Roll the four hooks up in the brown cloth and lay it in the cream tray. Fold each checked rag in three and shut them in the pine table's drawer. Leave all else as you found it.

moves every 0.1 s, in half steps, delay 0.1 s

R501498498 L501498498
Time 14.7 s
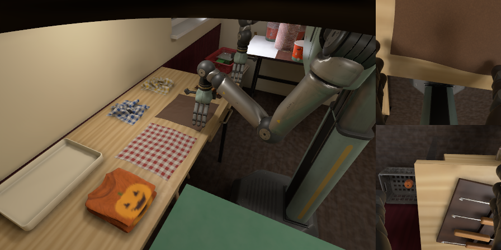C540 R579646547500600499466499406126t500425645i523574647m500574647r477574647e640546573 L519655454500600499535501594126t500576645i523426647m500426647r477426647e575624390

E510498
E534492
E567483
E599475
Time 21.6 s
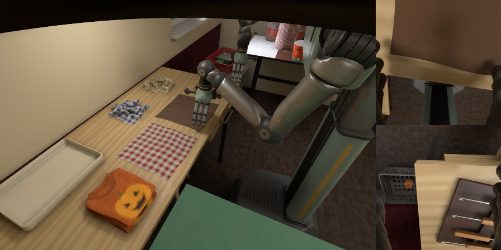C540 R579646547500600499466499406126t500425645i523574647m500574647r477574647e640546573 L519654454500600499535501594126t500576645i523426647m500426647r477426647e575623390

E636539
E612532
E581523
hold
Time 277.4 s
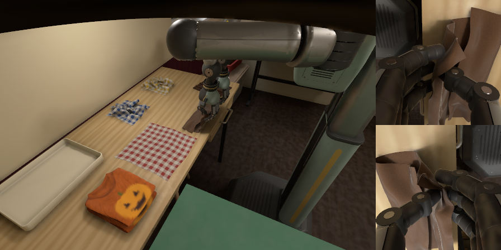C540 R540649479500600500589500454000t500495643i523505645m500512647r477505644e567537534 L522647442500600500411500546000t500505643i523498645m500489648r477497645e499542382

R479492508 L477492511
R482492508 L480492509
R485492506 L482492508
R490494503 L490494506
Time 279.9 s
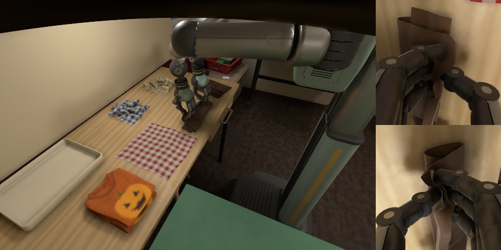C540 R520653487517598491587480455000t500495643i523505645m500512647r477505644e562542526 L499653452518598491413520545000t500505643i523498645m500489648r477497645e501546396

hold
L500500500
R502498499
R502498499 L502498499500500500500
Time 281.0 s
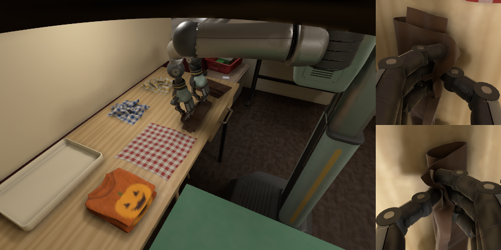C540 R519654488520597490587478455000t500495643i523505645m500512647r477505644e561543524 L498655453520597490413522545000t500505643i523498645m500489648r477497645e502547399

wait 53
R498500501499500498500 L498500501499500498500
R493500504 L493500504498500497500
R489502504498500497500 L489502504498500497500
R487502505 L487502505
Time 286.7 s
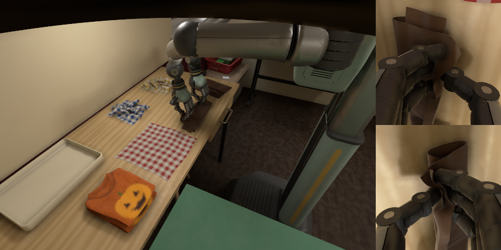C540 R518654488520597489586477455000t500495643i523505645m500512647r477505644e560543523 L497655453521597489414524545000t500505643i523498645m500489648r477497645e503548400

R487502505500500496500 L487504505498500497500
R488502507 L487504505
R488502507499500498500 L487502505499500498500
R488502507498500497500 L487502505498500497500
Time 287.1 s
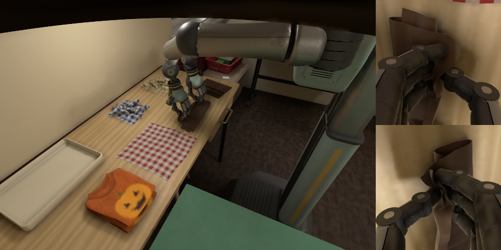C540 R514655490524596488586473456000t500495643i523505645m500512647r477505644e558545518 L493656455524596488414527544000t500505643i523498645m500489648r477497645e505549406

R490502506 L490502506
R492502502499500498500 L493502504499500498500
R496498500 L496500500
hold
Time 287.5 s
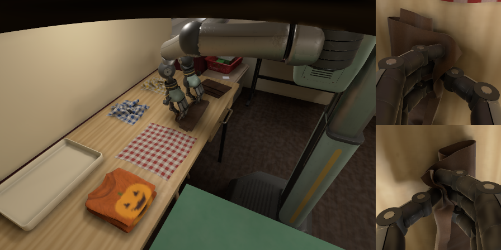C540 R512656491526596487585471456000t500495643i523505645m500512647r477505644e556547515 L491657456526596487415529544000t500505643i523498645m500489648r477497645e506550410

R503498501
hold
hold
hold
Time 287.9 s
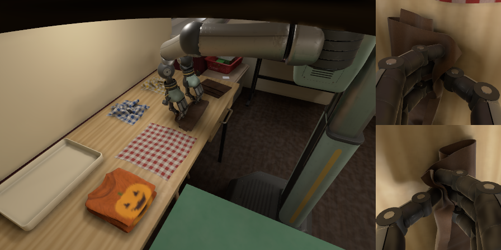C540 R512656491526596487585471456000t500495643i523505645m500512647r477505644e556547515 L490657456526596487415529544000t500505643i523498645m500489648r477497645e506551410

L503498498
R504498500
hold
L503498498
hold
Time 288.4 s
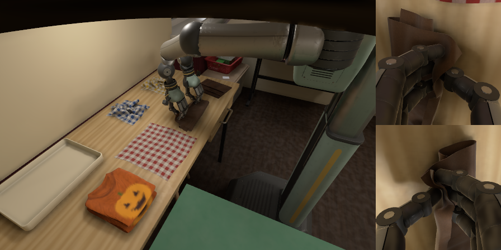C540 R512656491526596487585471456000t500495643i523505645m500512647r477505644e556547515 L491657456526596487415529544000t500505643i523498645m500489648r477497645e506551410

hold
hold
R503498501
hold
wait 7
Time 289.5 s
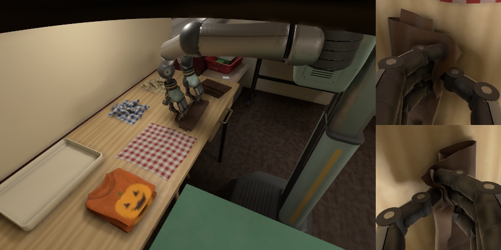C540 R512656491526596487585471456000t500495643i523505645m500512647r477505644e556547515 L491657456526596487415529544000t500505643i523498645m500489648r477497645e506551410

hold
hold
hold
hold
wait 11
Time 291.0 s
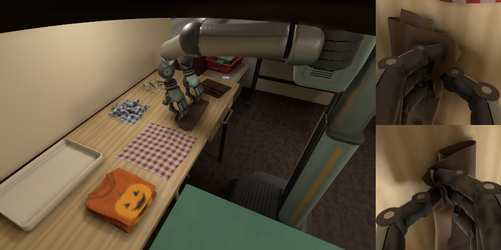C540 R512656491526596487585471456000t500495643i523505645m500512647r477505644e556547515 L491657456526596487415529544000t500505643i523498645m500489648r477497645e506551410

hold
hold
hold
hold
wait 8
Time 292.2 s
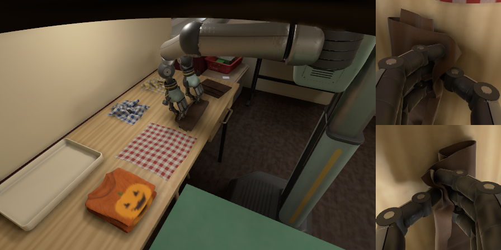C540 R512656491526596487585471456000t500495643i523505645m500512647r477505644e556547515 L491657456526596487415529544000t500505643i523498645m500489648r477497645e506551410

hold
hold
hold
hold
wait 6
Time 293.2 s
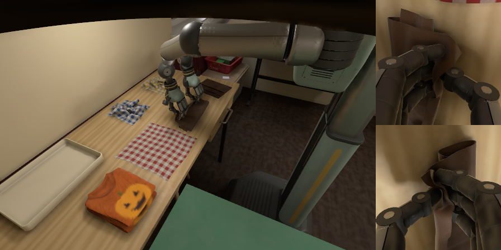C540 R512656491526596487585471456000t500495643i523505645m500512647r477505644e556547515 L491657456526596487415529544000t500505643i523498645m500489648r477497645e506551410

hold
hold
hold
hold
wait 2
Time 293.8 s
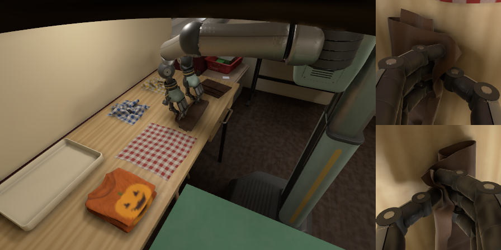C540 R512656491526596487585471456000t500495643i523505645m500512647r477505644e556547515 L491657456526596487415529544000t500505643i523498645m500489648r477497645e506551410

R500502500501500502500 L502502499501500502500
R498504501503500505500 L502504499503500505500
R497508502504500507500 L502508499504500507500
R495508503503500510500 L501508502504500507500
R495510503502500508500 L501510502502500508500
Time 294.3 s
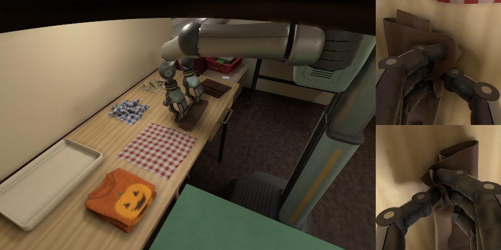C540 R511658491522597489586475455000t500495643i523505645m500512647r477505644e557547517 L490659456522597489414525545000t500505643i523498645m500489648r477497645e505551407

R494508506504500507500 L498510501502500508500
R496508505504500507500 L500508500504500507500
R497506502504500507500 L500506500505500509500m500510497
R498504501505500509500t500503499i500501500m500493498r500501501 L500504500506500510500t500497498i500498500m500507497r500499500
